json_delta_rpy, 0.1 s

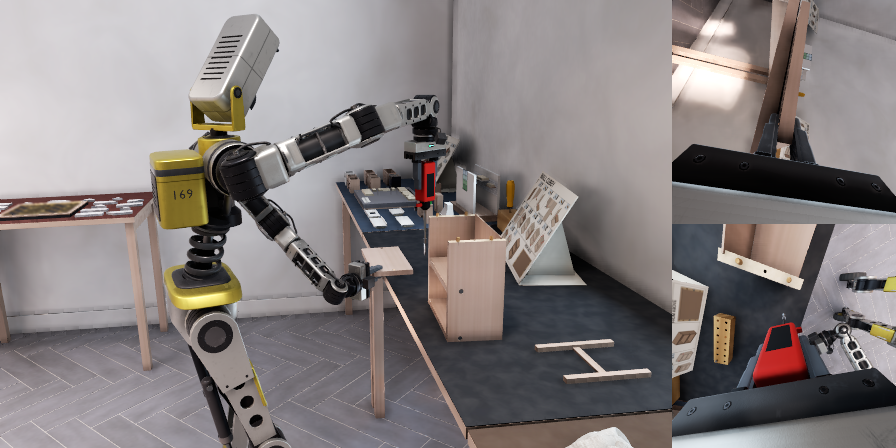R 584 -52 1118, 1 0 -100, -98 -20 -1, 42. L 532 149 808, 88 48 0, 0 0 100, 16. Base. Camera -223 -1464 1432, 35 90 -25, 93 -37 -3

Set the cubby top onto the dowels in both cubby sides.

{"right": {"grip": 0.29}, "left": {"position": {"x": -0.3, "y": 0.1, "z": 8.9}, "grip": 0.00}}
